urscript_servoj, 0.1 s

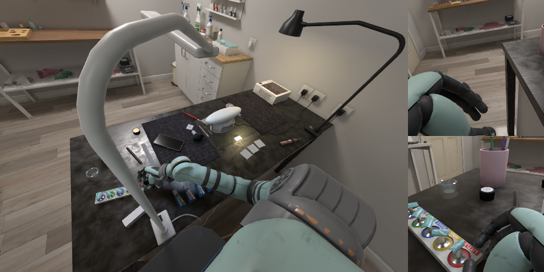R joints 13 26 -28 114 46 -55 65, 435 -48 13, -3 71 -71, 100 4 0, 9, tips 14 24 90, 15 55 92, 5 36 62. L joints 5 23 26 127 86 -103 57, 418 312 117, 10 -56 -82, -99 -17 0, 17, tips 13 -24 104, 20 -54 105, 6 -54 106. Torso joints 208. Base. Head -40 41. Camera 143 -54 578, 46 -49 -74, -64 -76 11
servoj([0.2346, 0.4578, -0.4931, 1.9823, 0.8099, -0.9568, 1.1421]) # right
rq_move(227) # right
set_thumb([0.014, 0.024, 0.090]) # right
set_index([0.015, 0.055, 0.092]) # right
set_middle([0.005, 0.036, 0.062]) # right
servoj([0.0812, 0.4060, 0.4540, 2.2235, 1.4990, -1.7913, 0.9900]) # left
rq_move(201) # left
set_thumb([0.013, -0.024, 0.104]) # left
set_index([0.020, -0.054, 0.105]) # left
set_middle([0.006, -0.054, 0.106]) # left
set_torso([0.208])
set_base([0.000, 0.000, 0.0000])
set_head([-0.7063, 0.7110])

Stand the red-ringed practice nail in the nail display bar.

servoj([0.2274, 0.5289, -0.4617, 2.0190, 0.8795, -0.9559, 1.1368]) # right
set_middle([0.005, 0.036, 0.061]) # right
rq_move(200) # left
set_middle([0.006, -0.055, 0.105]) # left
set_base([0.000, 0.000, -0.0002])
set_head([-0.7034, 0.7108])
